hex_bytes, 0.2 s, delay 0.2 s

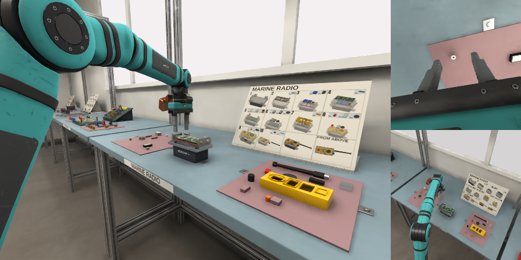R -68 146 829, 0 100 0, -72 0 -70, 56. Camera 216, 0 18 98, 100 1 0

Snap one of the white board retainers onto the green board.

7FE7FF8328008008007E5
